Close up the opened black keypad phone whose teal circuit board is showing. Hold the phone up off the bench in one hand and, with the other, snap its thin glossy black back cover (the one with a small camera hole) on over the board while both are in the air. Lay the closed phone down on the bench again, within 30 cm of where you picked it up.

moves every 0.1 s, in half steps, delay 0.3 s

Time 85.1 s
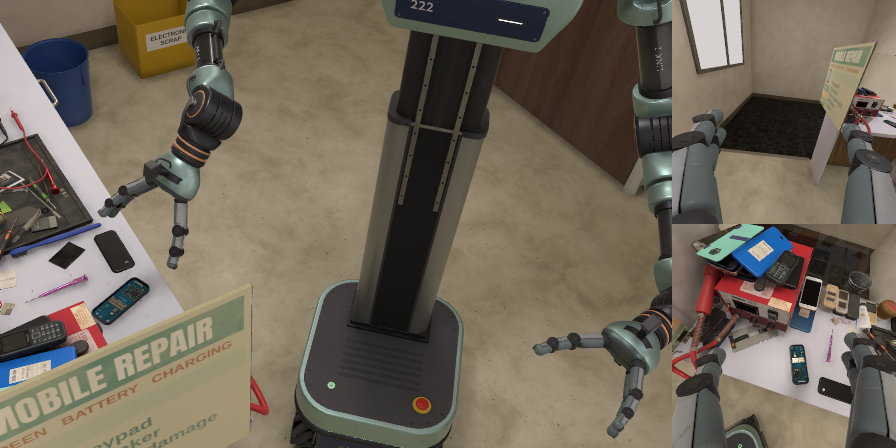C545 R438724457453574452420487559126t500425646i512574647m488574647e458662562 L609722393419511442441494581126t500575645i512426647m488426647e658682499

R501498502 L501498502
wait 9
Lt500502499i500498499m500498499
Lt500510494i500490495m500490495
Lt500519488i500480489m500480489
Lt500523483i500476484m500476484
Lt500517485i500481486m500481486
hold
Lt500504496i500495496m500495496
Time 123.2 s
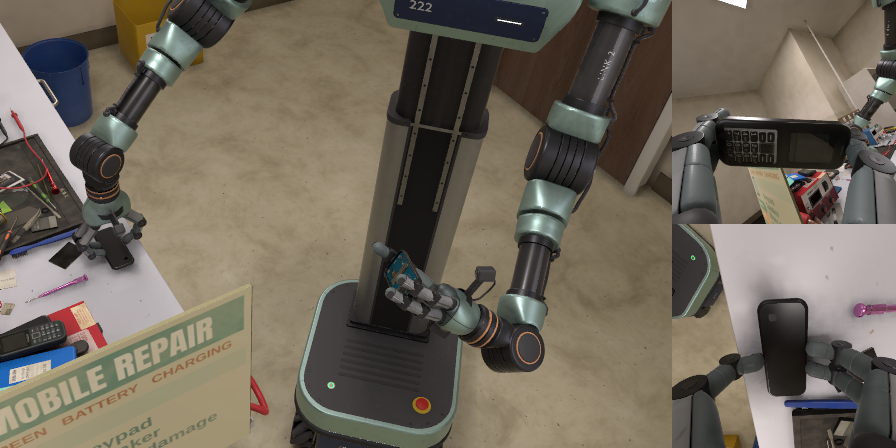C545 R413774494500600500417500444040t500472630i512529630m488529631e455668543 L535688415416449516491543590116t500566647i512433648m488433648e606681472

hold
hold
hold
R504482501497498505500
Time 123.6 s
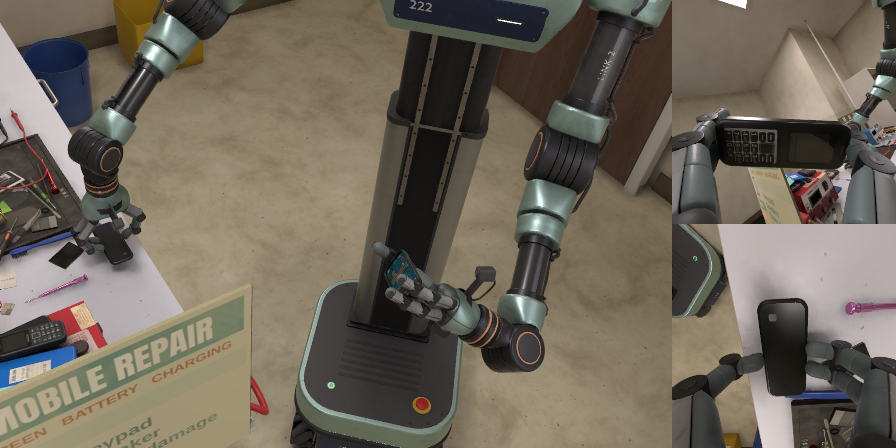C545 R413771494500600500417500444040t500472630i512529631m488529631e453666545 L535688415416449516491543590116t500566647i512433648m488433648e606681472

R508468500494496508500
R517460495489486505500
R525460485485476498500
R526466480482470497500
R524470476482468495500
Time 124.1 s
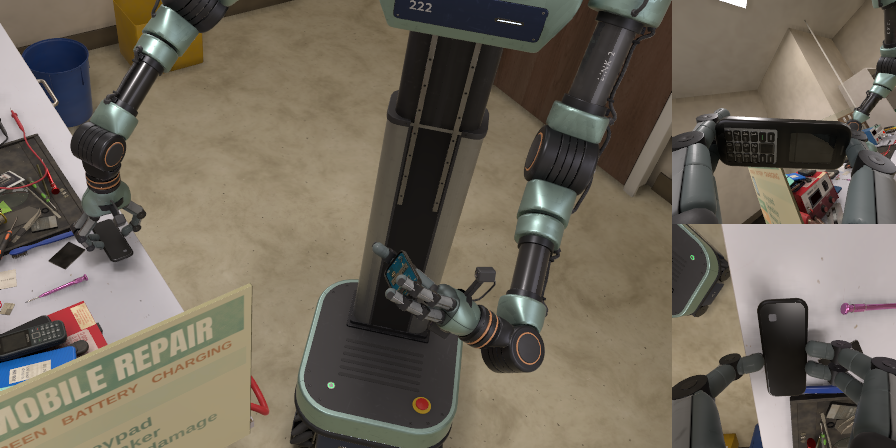C545 R414767494497600497419496442040t500472630i512529631m488529631e451661551 L535688415416449516491543590116t500566647i512433648m488433648e606681472

R526472476482466495500
R526472476482466495500
R529470477480468497500
R531470477480468497500
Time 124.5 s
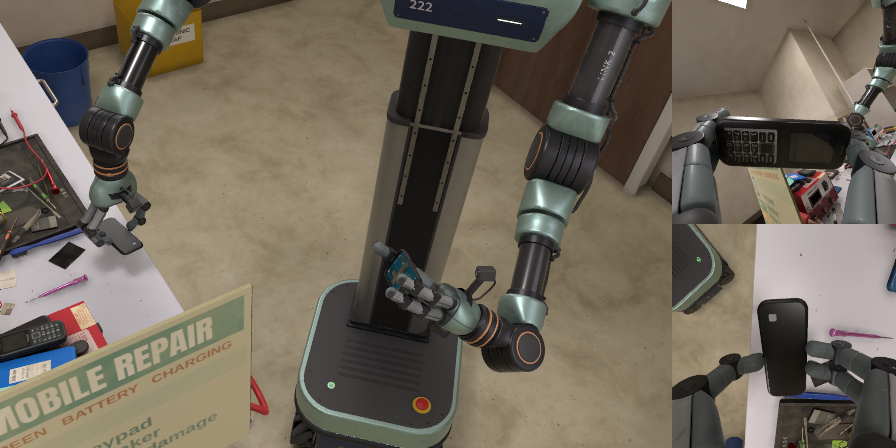C545 R418761490500599486431490428040t500472630i512529631m488529631e448656555 L535688415416449516491543590116t500566647i512433648m488433648e606681472

R535468478480466497500
R537468477480468497500
R542466478479468498500
R543466477479468498500
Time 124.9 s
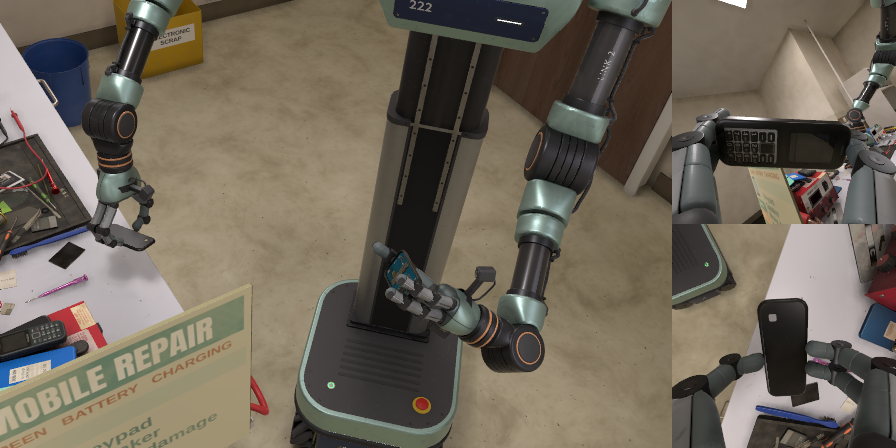C545 R425755483509596472453479414040t500472630i512529631m488529631e444648557 L535688415416449516491543590116t500566647i512433648m488433648e606681472

R544464479479468500500
R548464480477468500500
R553464481478470502500
R555464480478470502500
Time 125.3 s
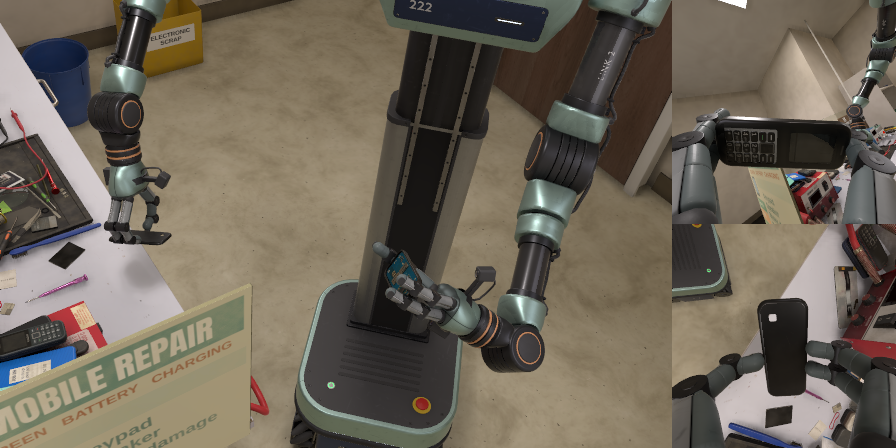C545 R434748478518590461474466410040t500472630i512529631m488529631e440641558 L535688415416449516491543590116t500566647i512433648m488433648e606681472

R559464479477468500500
R562464478479468500500
R561464474479470500500
R563462472477468500500
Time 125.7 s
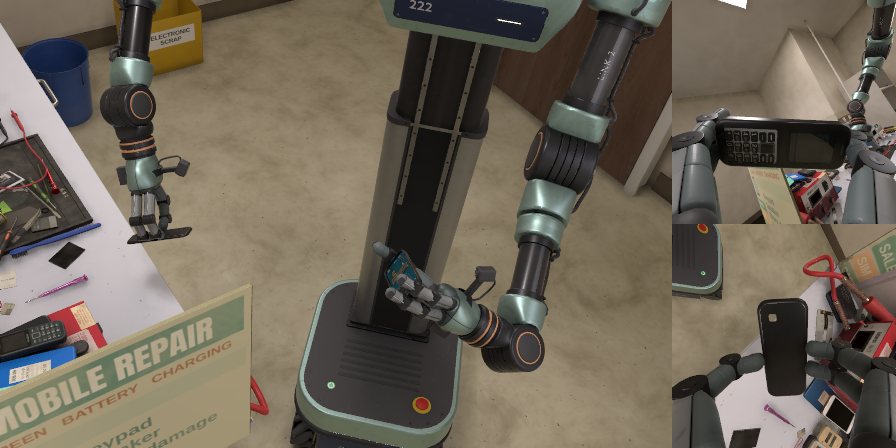C545 R443741473525585453492453412040t500472630i512529631m488529631e438636557 L535688415416449516491543590116t500566647i512433648m488433648e606681472

R562460470475470501500
R559460467477470498500
R556458463477470498500
R556458461476470496500
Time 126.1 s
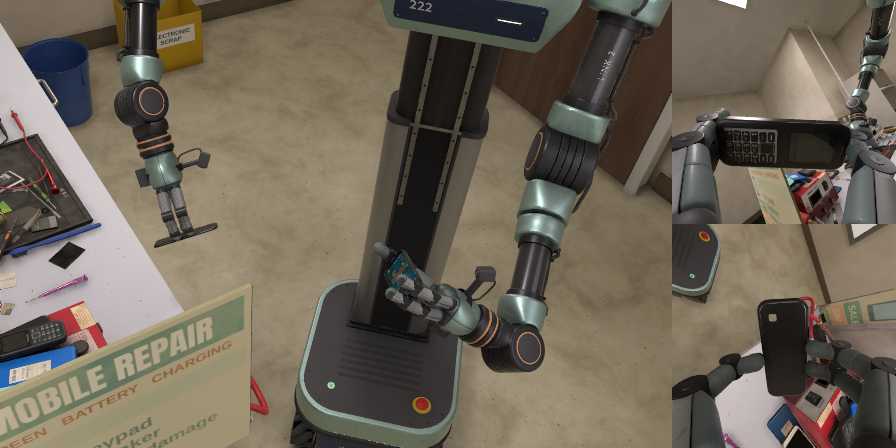C545 R456734467536577447512440421040t500472630i512529631m488529631e437634557 L535688415416449516491543590116t500566647i512433648m488433648e606681472

R554456462474470497500
R551456461475472499500
R553454458475472499500
R550456457477472498500
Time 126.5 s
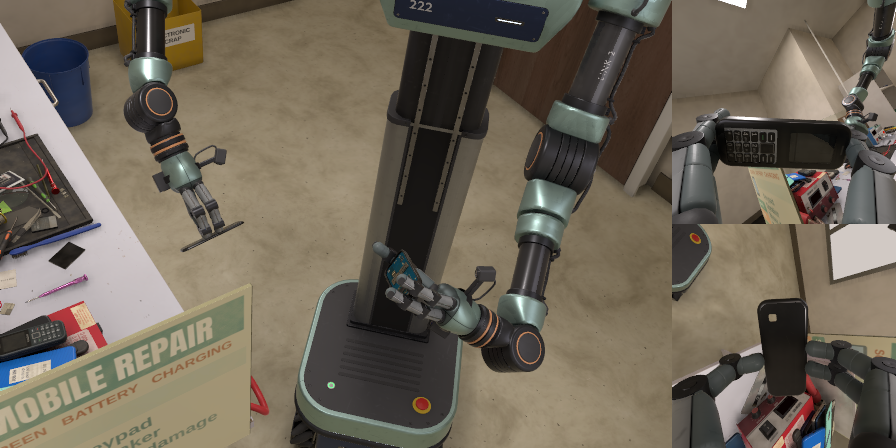C545 R470724458551565444529426439040t500472630i512529631m488529631e440642557 L535688415416449516491543590116t500566647i512433648m488433648e606681472

R548456455477470498500
R550456455477470500500
R551454452478470502500
R551452452480468502500
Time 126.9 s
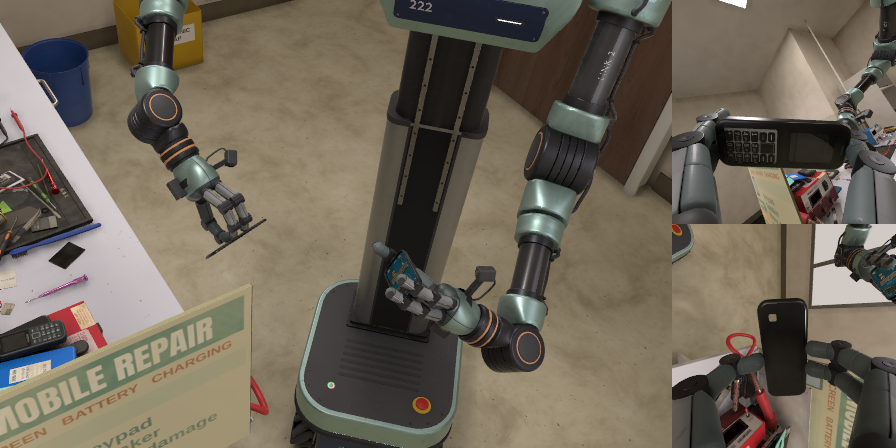C545 R479716450562556445538417459040t500472630i512529631m488529631e445651555 L535688415416449516491543590116t500566647i512433648m488433648e606681472

R551452452480468504500
R553452452481468505500
R553452454481468507500
R554452458481468507500
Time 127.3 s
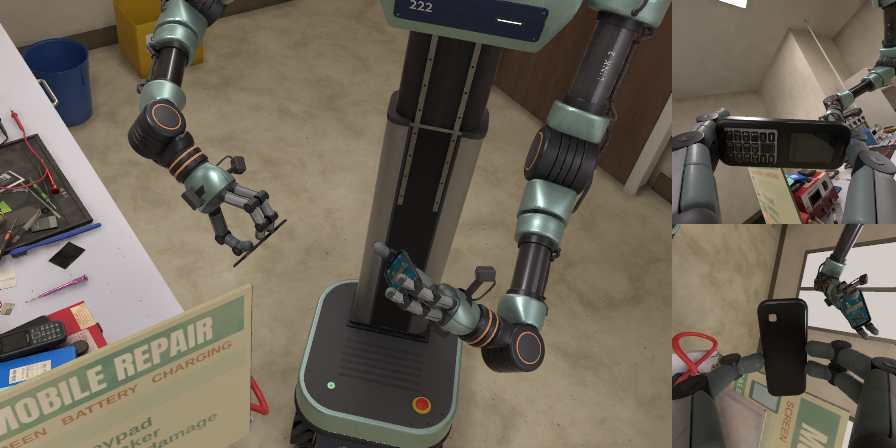C545 R491705438575547453546412485040t500472630i512529631m488529631e455668543 L535688415416449516491543590116t500566647i512433648m488433648e606681472

R557450459482468509500
R559450458482470509500
R563450459482470511500
R568452462482470511500
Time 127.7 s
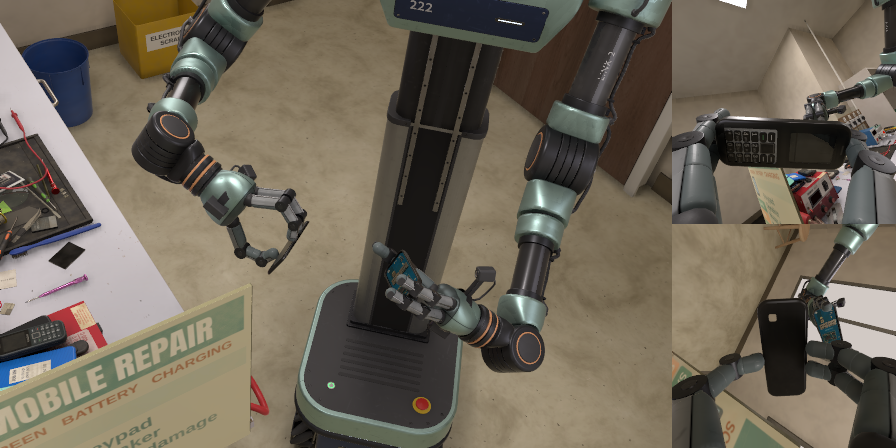C545 R502695428582545465551415509040t500472630i512529631m488529631e466678525 L535688415416449516491543590116t500566647i512433648m488433648e606681472

R575458464484472511500
R581468469488474510500
R570492482494484508500
R556508492
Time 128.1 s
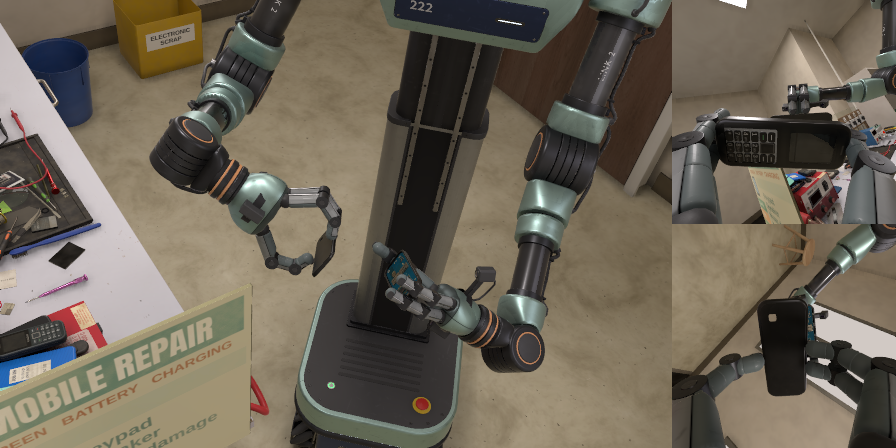C545 R516685419585548478553421532040t500472630i512529631m488529631e481682504 L535688415416449516491543590116t500566647i512433648m488433648e606681472

R531510500
hold
hold
hold
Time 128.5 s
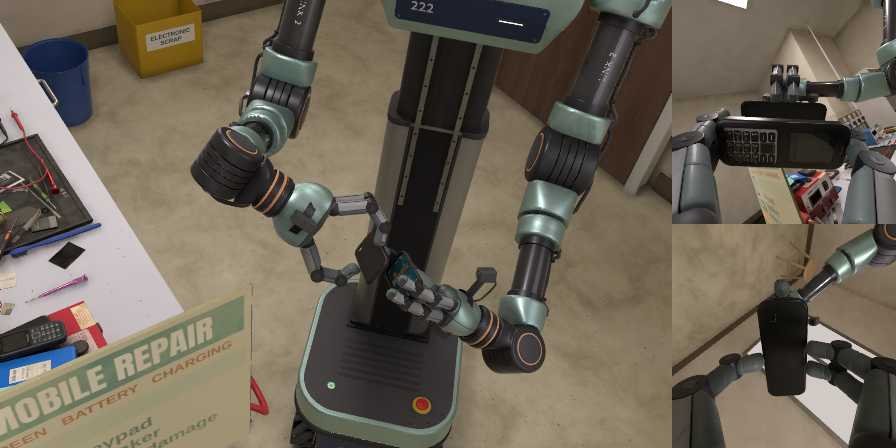C545 R530684415585551485553425540040t500472630i512529631m488529631e494683498 L536688414416448516491543590116t500566647i512433648m488433648e606681473

hold
hold
R508504500499500496500t500512494i500491497m500491497 Lt500481503i500512503m500513503
R512510499498500492500t500517491i500486495m500486495 Lt500479503i500513503m500514503
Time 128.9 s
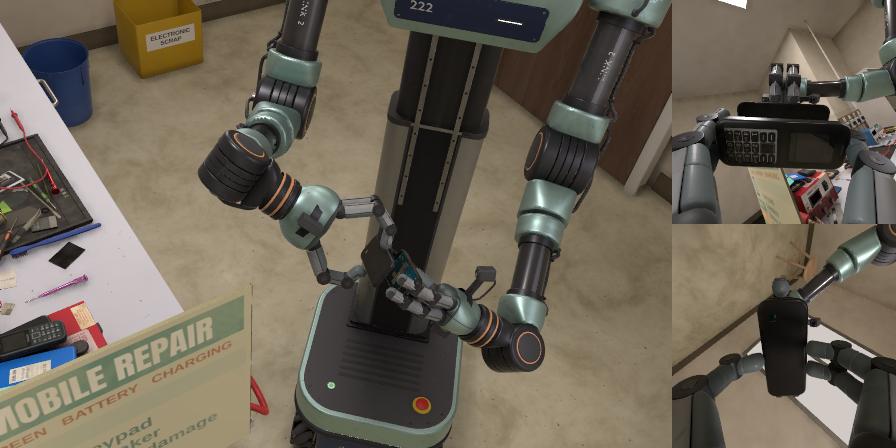C545 R530685415584551484553425540040t500472630i512529631m488529631e494683498 L535688415416449516491543590116t500566647i512433648m488433648e606681472

R518512499498500492500t500518491i500485495m500485495
R520512498t500518490 Lt500483503
R522510498m500484494 Lt500486503i500512503
R523510500 Lt500482504i500514504m500515504
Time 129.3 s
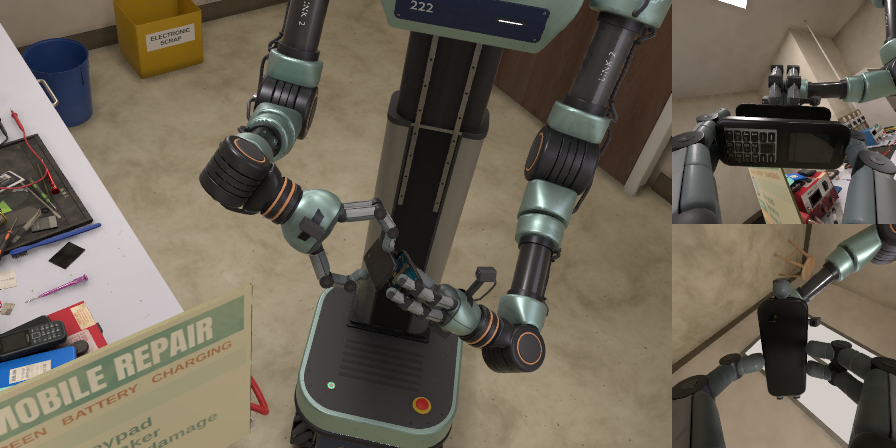C545 R531686415586548484550424541040t500472629i512529631m488529631e496683499 L536688415416449516491543590112t500563647i512433647m488434647e606681472

R520508498 Lt500473503i500521504m500521504
R516508499 Lt500471503m500522504
R511504501 Li500521504
R507502502 Li500521504
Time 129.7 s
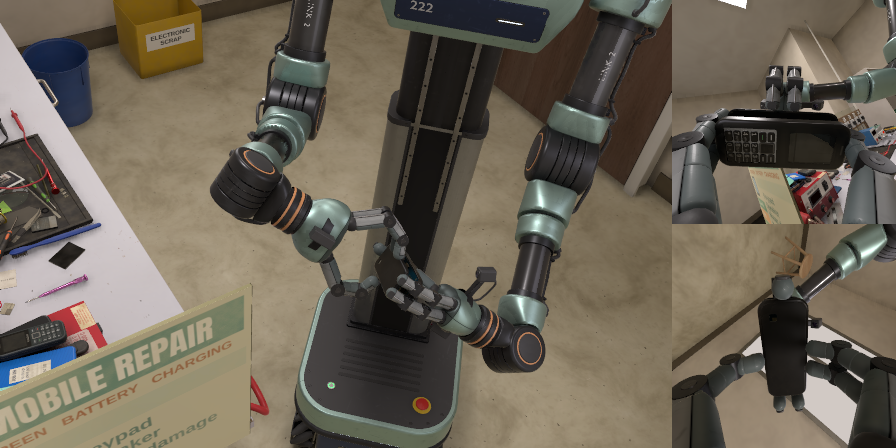C545 R536689414587547484549423541040t500472629i512529631m488529631e500684498 L536688415416449516491543590113t500564647i512433648m488434647e606681472

R506502500
R506502500
R509502502
R511504501
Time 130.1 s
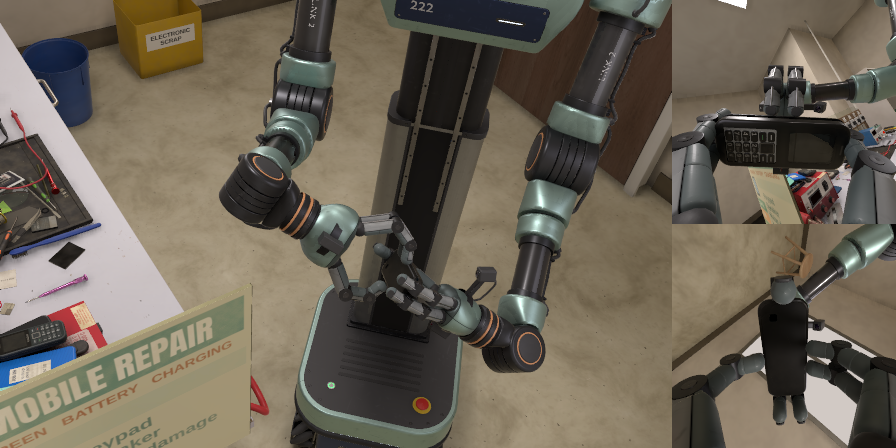C545 R538690413587547484549423541040t500472629i512529631m488529632e502684498 L536688415416449516491543590109t500562647i512435648m488435647e606681472

R515506500
R518508499
R521510500
R523510500
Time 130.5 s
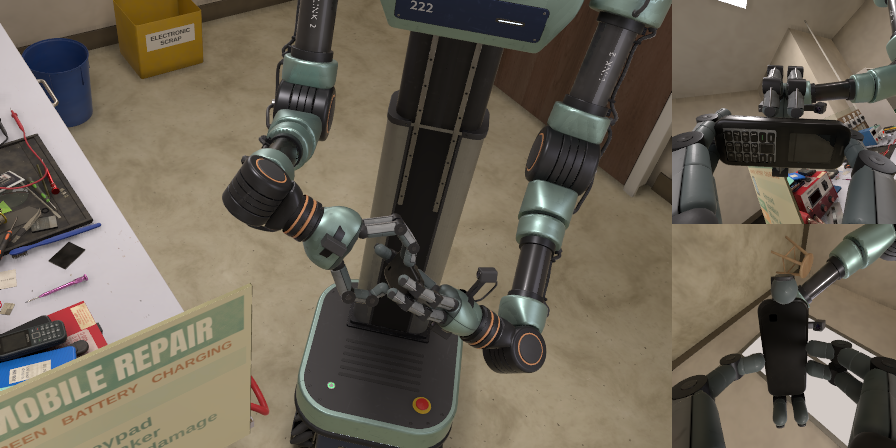C545 R539691413587547484549423541040t500472629i512529631m488529631e503684498 L536689415416449516491543590110t500562647i512434647m488435647e607681472

R523510500t500517493i500484493m500484493
R523510500
R521510500
hold
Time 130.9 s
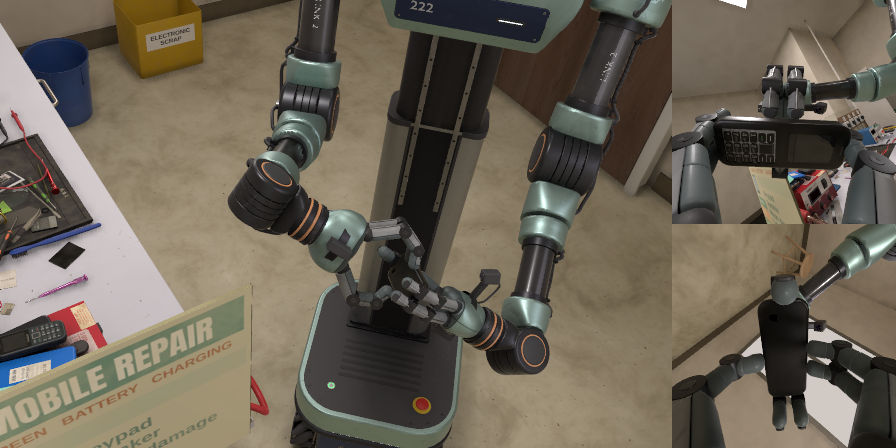C545 R541692413587547484549424541040t500472628i512529631m488529631e505684498 L538689414416449516491543590110t500561647i512434647m488434647e608681472

hold
R504502501t500517494i500485496m500485495 Lt500476503i500521505m500521505
R497494503 Lt500483503i500515504m500515504
R490492503t500515495i500487497m500487496 Lt500494501i500505502m500505502
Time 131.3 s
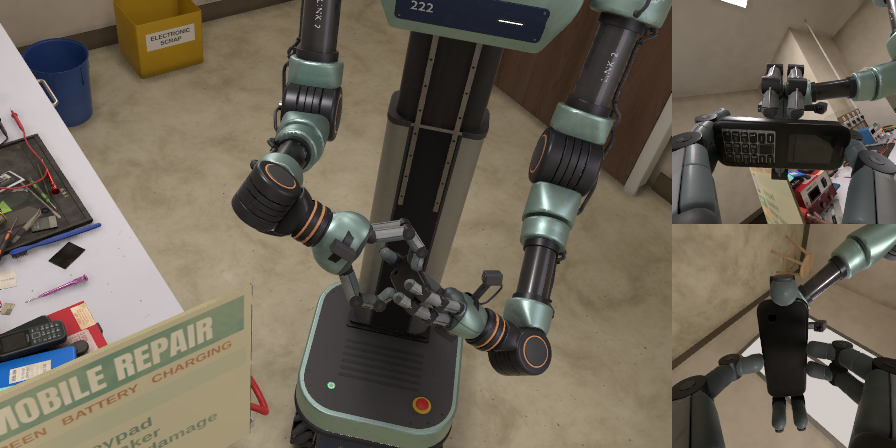C545 R542692413587547484550424541040t500472628i512529629m488529630e506684498 L538690414415449516491543590109t500561647i512434647m488434647e608681472

R490492503498500501500 Lt500501500i500499500m500499500
R497494503t500514494i500488496m500488496 Lt500501500i500498500m500498500
R501496502 Lt500502501i500498501m500498501
Lt500504501i500497501m500498501
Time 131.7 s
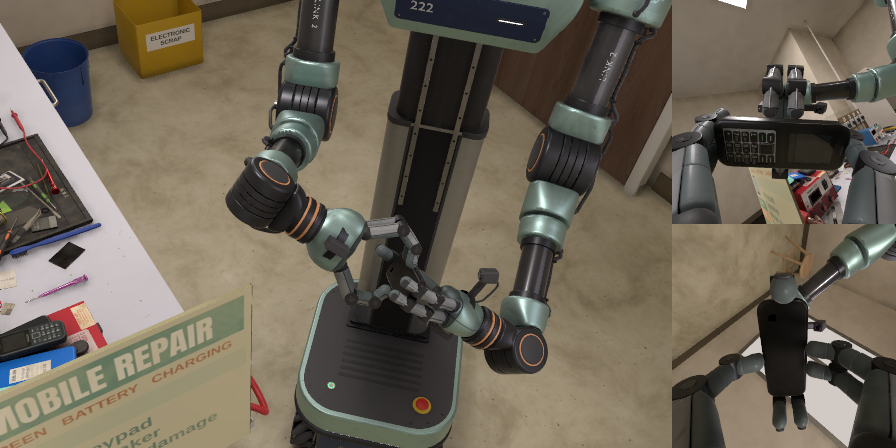C545 R539691413587547484549424542040t500472630i512529630m488529630e503684498 L536688414416449516491543590114t500563647i512432647m488432647e607681472

Lt500508500i500495500m500495500
Lt500509498i500496499m500496499
Lt500508498i500498499
Lt500506498
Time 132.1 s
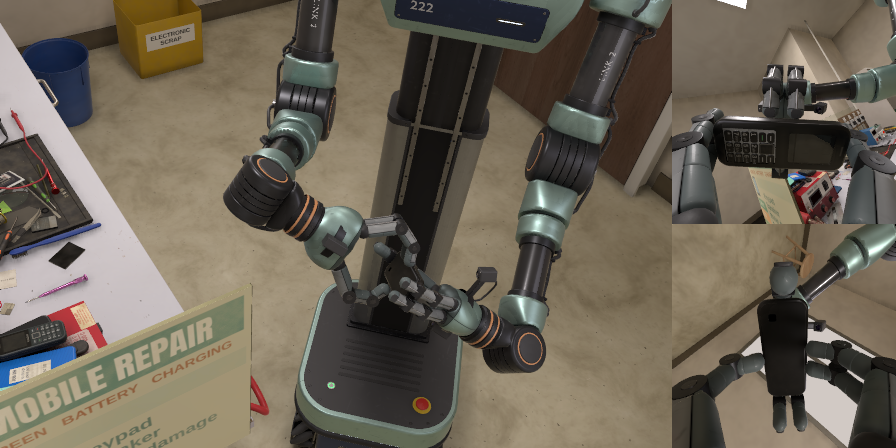C545 R539690413587547484550424542040t500472630i512529630m488529631e503684498 L536688414416449516491543590126t500571647i512424646m488425646e607681472

Lt500504498i500497498m500497498
Lt500504497i500493495m500493496
Li500495496m500493495
Lt500502498i500499499m500498499
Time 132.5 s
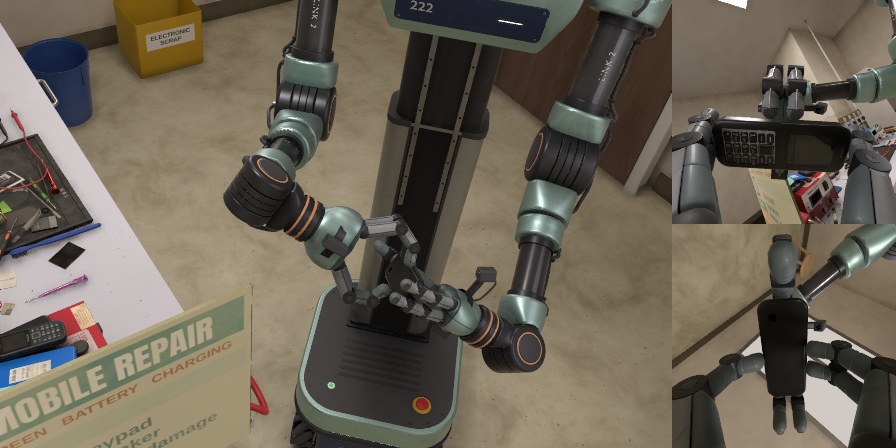C545 R539690413587547483550424542040t500472630i512529630m488529631e503684498 L536688415416449516491543590126t500579644i512422645m488422645e606681472

Lm500502501
hold
R499498502
R488492503
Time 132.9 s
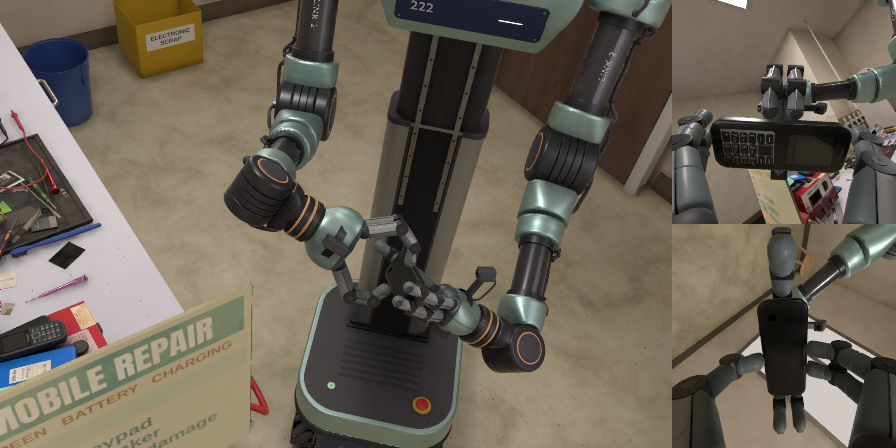C545 R539690413587547483550424542040t500472630i512529630m488529631e503684498 L535688415416449516491543590126t500582641i512418642m488417642e606681472

R476486505
R465478508i500489496m500489496
R453474511500502500500
R436474516502504501500
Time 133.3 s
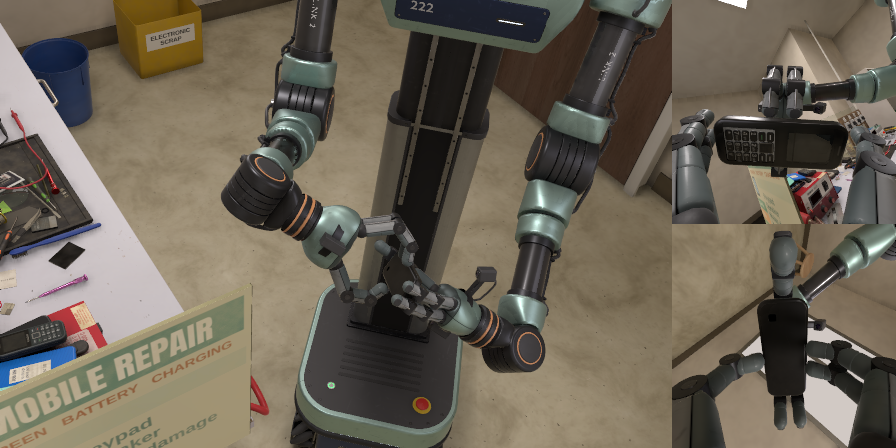C545 R537689413586547483550424542040t500472630i512529630m488529631e502684498 L536688415416448516491543590126t500582641i512419642m488419643e606681472

R425486521507508502500
R429526527514516506500
R442568529519522509500
R449584531520524511500
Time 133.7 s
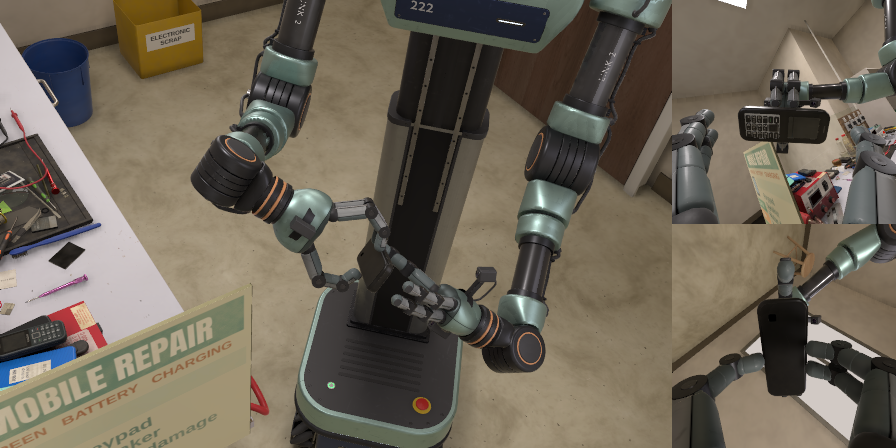C545 R524685416585549482552424538040t500472630i512529630m488529631e487683501 L536688415416449516491543590126t500582641i512419642m488419643e606681472

R450586535518526512500
R447586540518526513500
R448580544516522514500
R447576548516522514500
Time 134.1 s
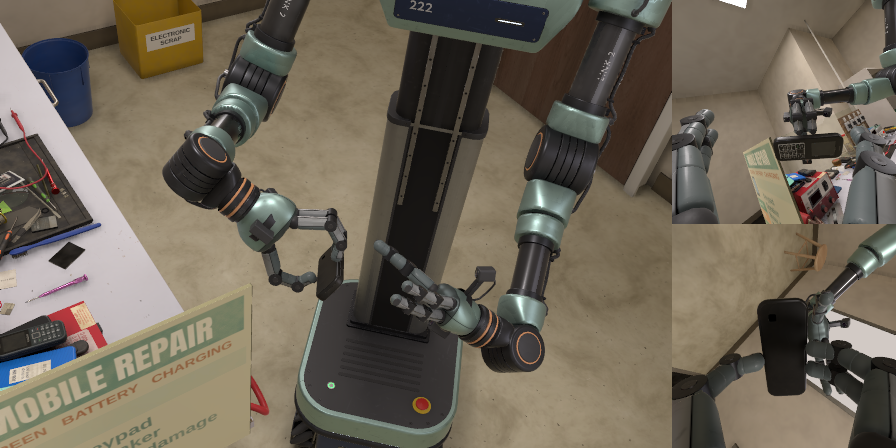C545 R512699421579557476561423520040t500472630i512529630m488529631e481683510 L535688415416449516491543590126t500582641i512419642m488419643e606681472

R444578551517522516500
R444572551515520517500
R442570552516518518500
R438566553514518521500
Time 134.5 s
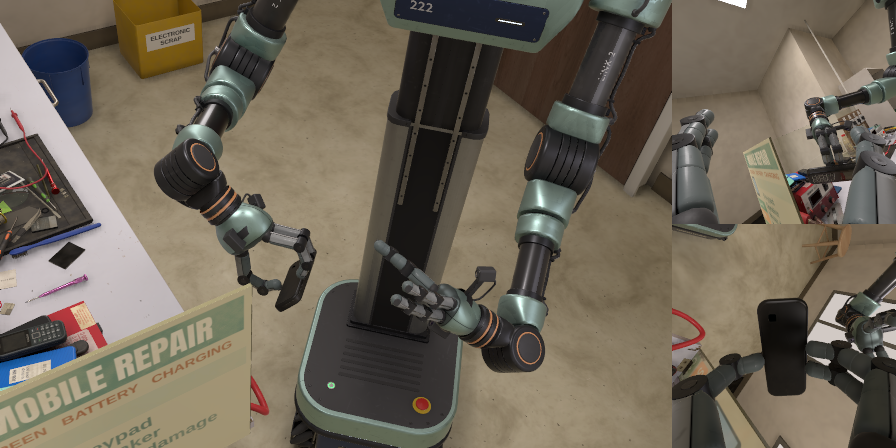C545 R499719432567569471571430496040t500472630i512529630m488529631e473682528 L535688415416449516491543590126t500582641i512419642m488419643e606681472

R434564552514518521500
R429560551512518521500
R426558546512518521500
R421554543513516523500
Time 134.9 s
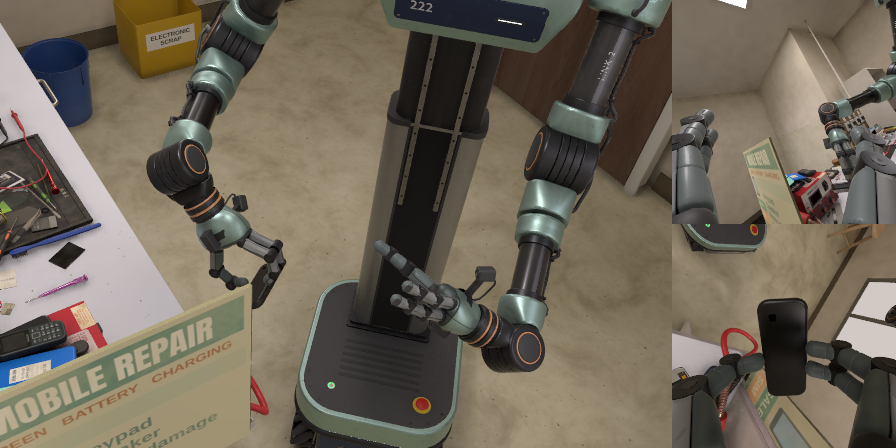C545 R485735443552580471578441479040t500472630i512529630m488529631e468678538 L535688415416449516491543590126t500582641i512419642m488419643e606681472

R420550539511516526500
R414546535510516528500
R413542531510514526500
R406540527512514528500
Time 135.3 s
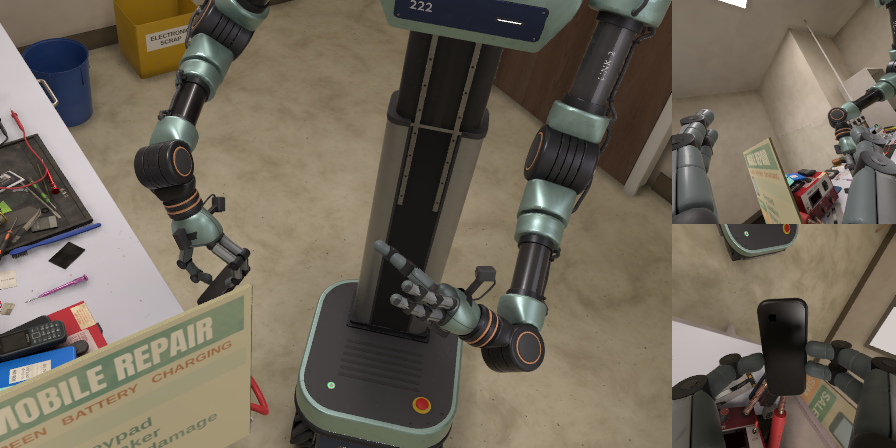C545 R467747452534590474583458464040t500472630i512529630m488529631e463675543 L535688415416449516491543590126t500582641i512419642m488419643e606681472

R405534523510514528500
R402532522510514528500
R404532521511512526500
R412532519512510520500
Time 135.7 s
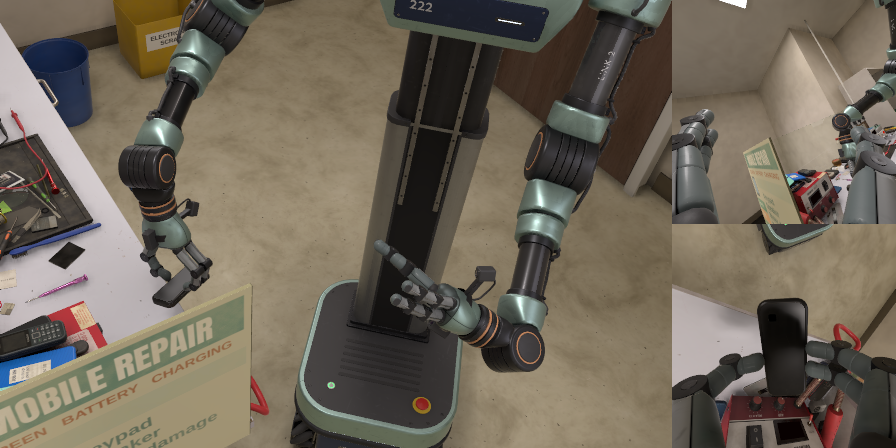C545 R447757458514597479585477453040t500472630i512529630m488529631e461673543 L535688415416449516491543590126t500582641i512419642m488419643e606681472

R419534517513510515500
R437536512513508509500
R458536506513504502500
R479532500511500495500
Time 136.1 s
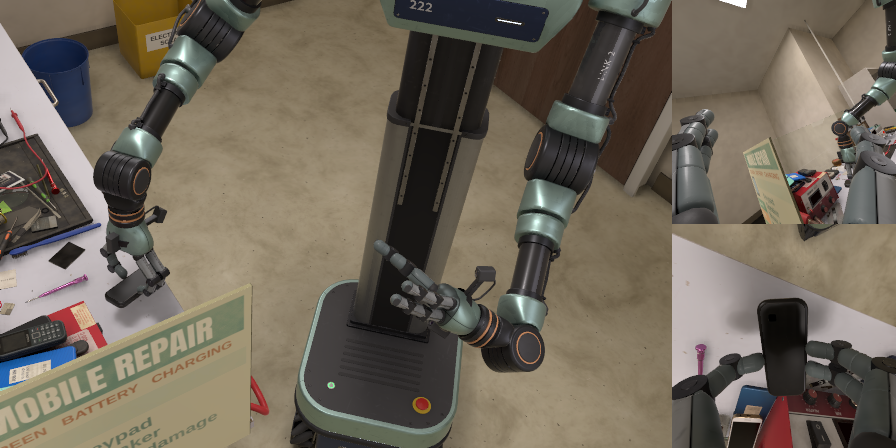C545 R426765463498599487583494445040t500472630i512529630m488529631e460674535 L535688415416449516491543590126t500582641i512419642m488419643e606681472

R498528494508500491500
R505518496503500495500
R506512500
R503506503500500500500
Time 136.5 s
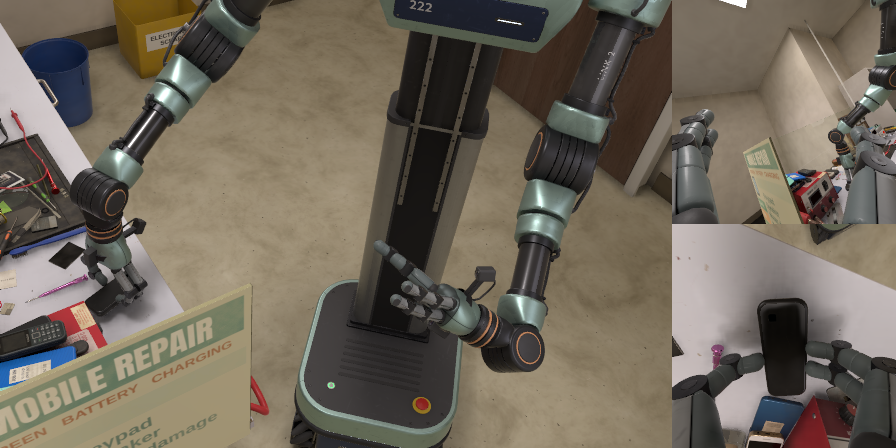C545 R420772463501600495582496443040t500472630i512529630m488529631e461675522 L535688415416449516491543590126t500582641i512419642m488419643e606681472

R502504501
R502502499
hold
hold
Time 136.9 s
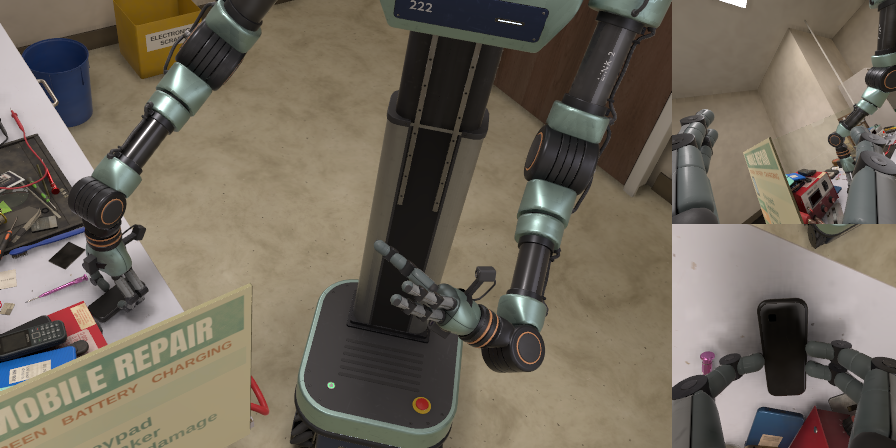C545 R421774463502600495582496443040t500472630i512529630m488529631e462675520 L535688415416449516491543590126t500582641i512419642m488419643e606681472

R502498501
hold
hold
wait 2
R502500501t500510495i500492498m500492498
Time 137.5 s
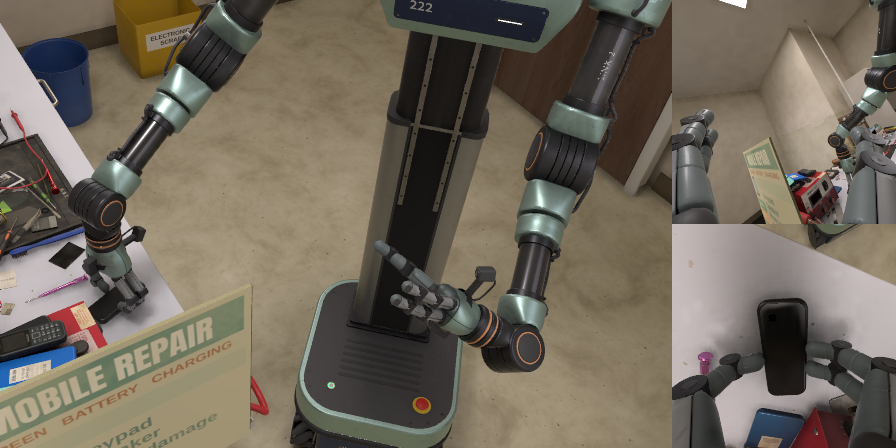C545 R421775463502600496582496443040t500472630i512529630m488529631e462675519 L535688415416449516491543590126t500582641i512419642m488419643e606681472

Rt500504498i500497499m500497499
Rt500499500i500501500m500501500
Rt500497501i500502500m500502500
Rt500496500i500504501m500504500
R501496502t500495502i500505504m500505503
Rt500493506i500506507m500507507
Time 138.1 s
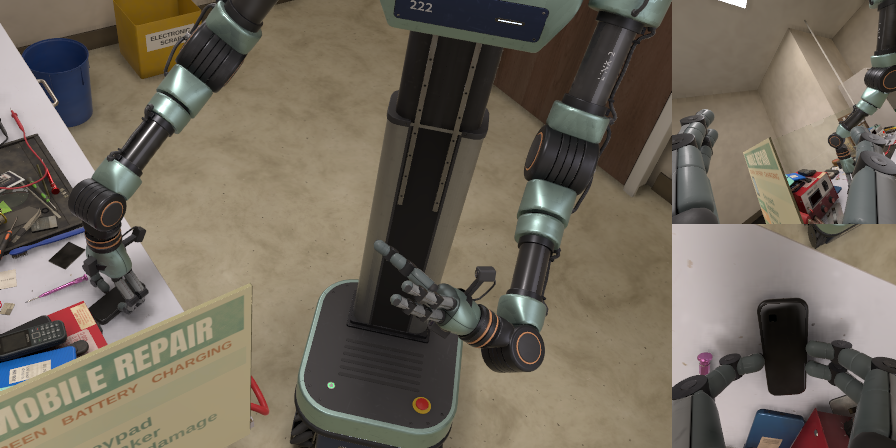C545 R421775463502600496582496443040t500472629i512529630m488529631e462675519 L535688415416449516491543590126t500582641i512419642m488419643e606681472

Rt500493507i500505507m500506507
Ri500503504
hold
hold
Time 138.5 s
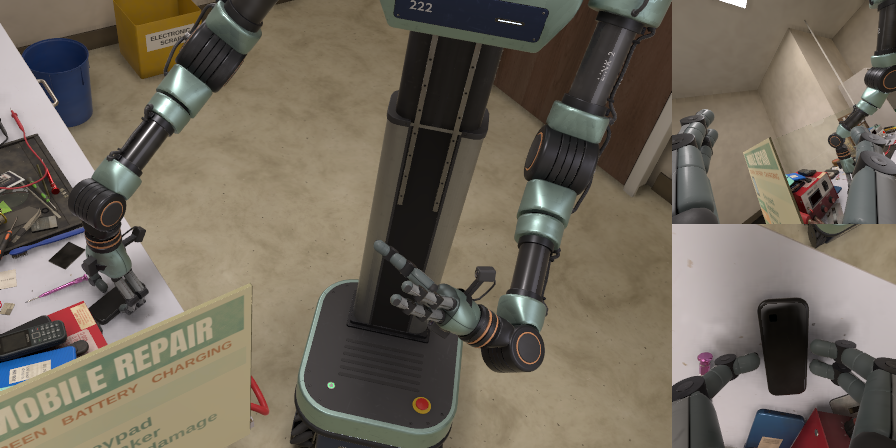C545 R421775463502600495582496443052t500466632i512535635m488535634e462675519 L535688415416449516491543590126t500582641i512419642m488419643e606681472

hold
R502494501
R499482502499500502500
R498466507496500507500
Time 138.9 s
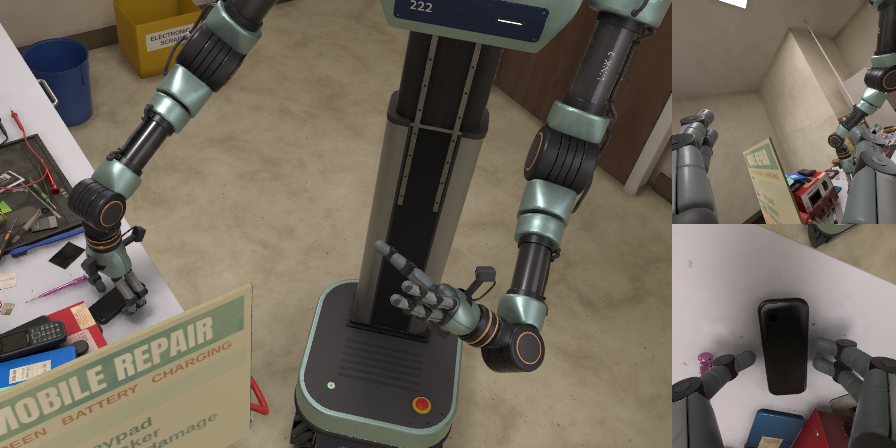C545 R421775463502600495582496443060t500461637i512538638m488538639e462675519 L535688415416449516491543590126t500582641i512419642m488419643e606681472

R499454517496502516500
R502448529494502523500
R511450532489502528500
R522454533485500529500
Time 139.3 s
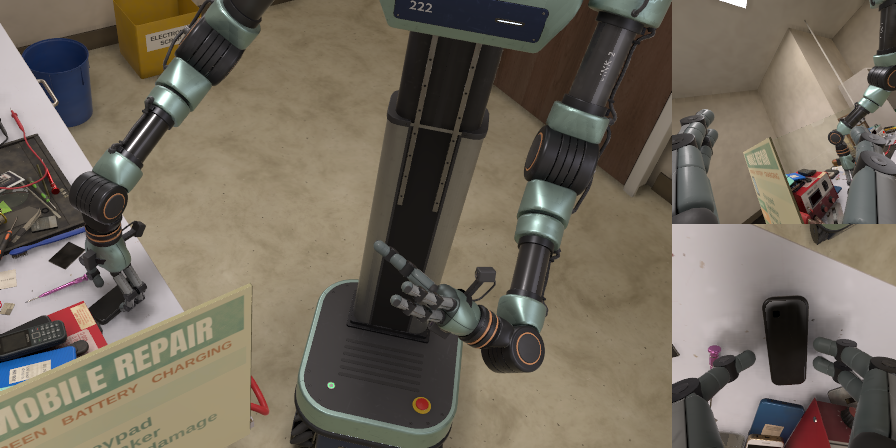C545 R420769464496600494582500443060t500461637i512538638m488538639e461675528 L535688414416449516491543590126t500582641i512419642m488419643e606681472

R537454527481498528500
R547452520477496523500
R556454513477496515500
R553460510480496510500
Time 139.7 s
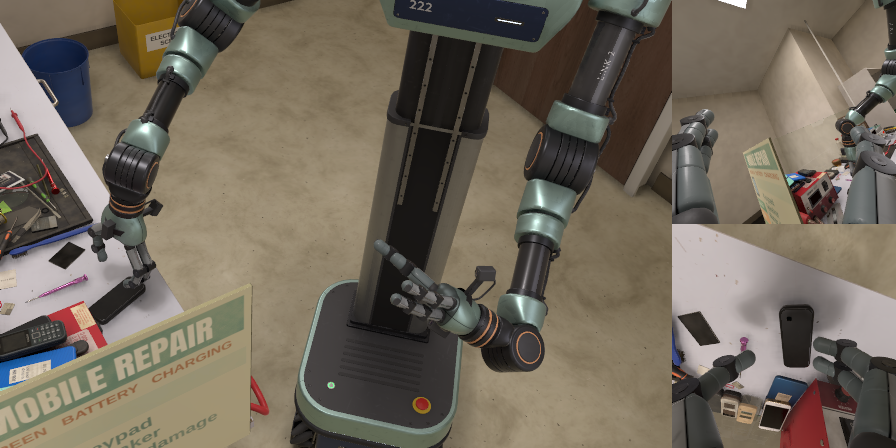C545 R423759470475596484581511442060t500461637i512538638m488538639e459670549 L535688415416449516491543590126t500582641i512419642m488419643e606681472

R535474505487498504500
hold
hold
hold
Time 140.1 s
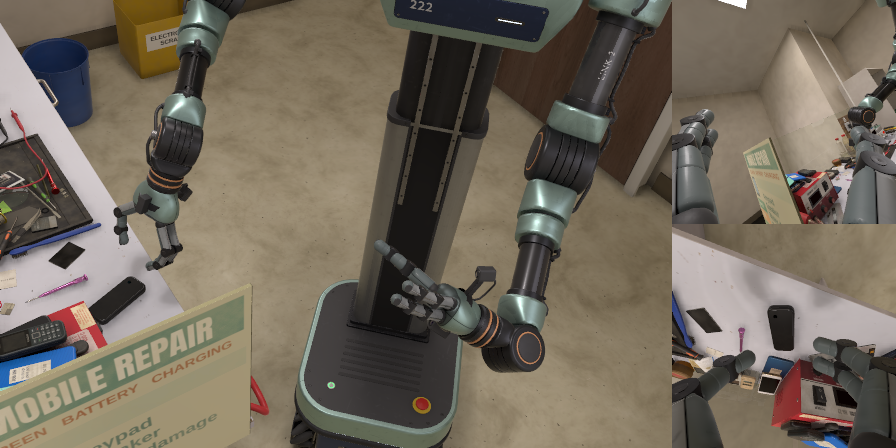C545 R433751472468590471581510442060t500461637i512538638m488538639e460665561 L535688415416449516491543590126t500582641i512419642m488419643e606681472

hold
hold
hold
R501498504
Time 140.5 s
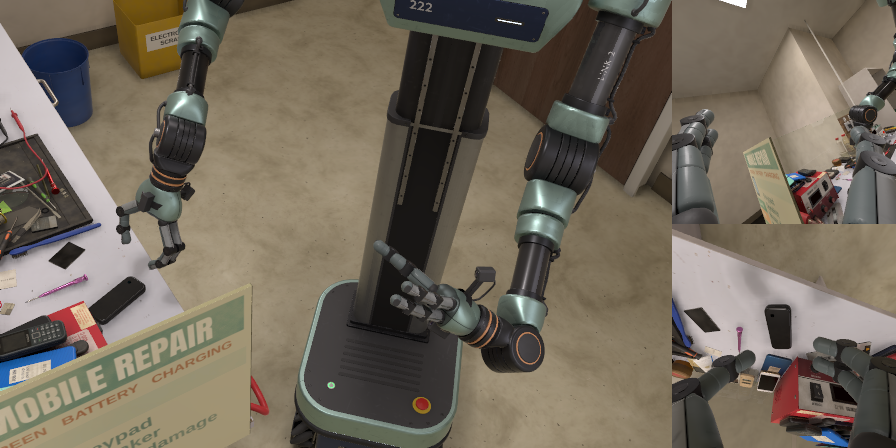C545 R433751472468590470581509442060t500461637i512538638m488538639e460665561 L535688415416449516491543590126t500582641i512419642m488419643e606681472

R501498504
hold
hold
hold
hold
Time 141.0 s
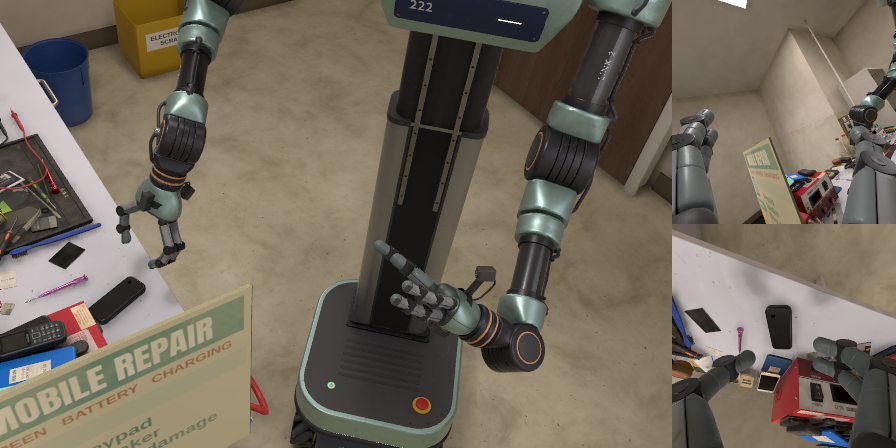C545 R433751472468590470581509442060t500461637i512538638m488538639e459664561 L535688415416449516491543590126t500582641i512419642m488419643e606681472

hold
hold
hold
hold
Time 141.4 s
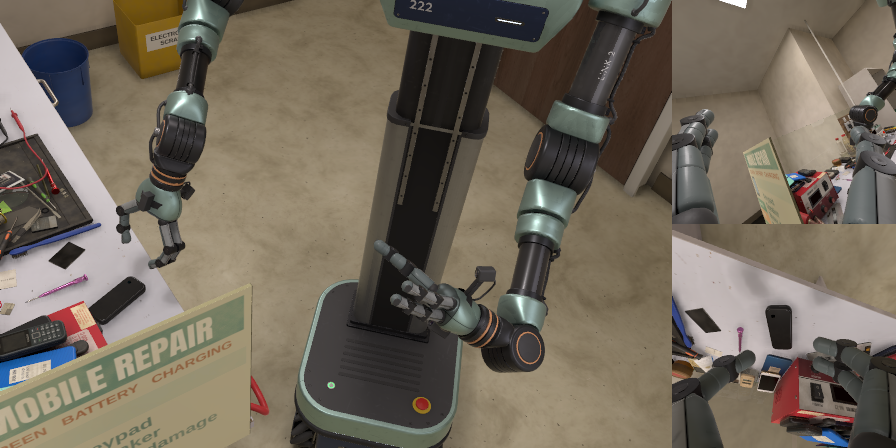C545 R433751472468590470581509442060t500461637i512538638m488538639e459664561 L535688415416449516491543590126t500582641i512419642m488419643e606681472

hold
hold
